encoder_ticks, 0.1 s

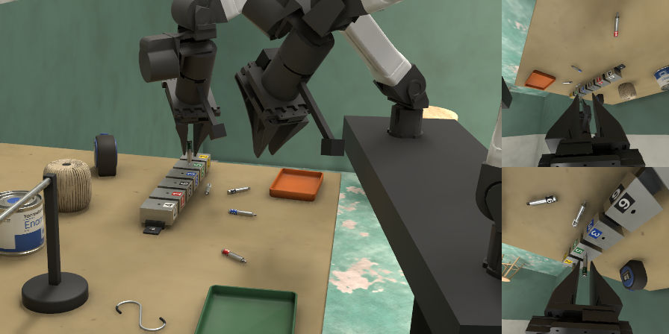R joints 26 46 67 73 118 100, 479 -143 63, 14 -46 -88, 95 30 0, 18. L joints 29 -3 121 26 74 -21, 358 98 142, 36 -52 -78, 82 57 0, 24. Camera 419 1121 461, -4 -95 -32, -100 2 4
2343,2568,2805,2875,3393,3184,18,2379,2011,3427,2345,2889,1810,24

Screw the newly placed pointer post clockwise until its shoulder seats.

2343,2525,2881,2784,3390,3058,18,2379,2011,3427,2345,2889,1810,24
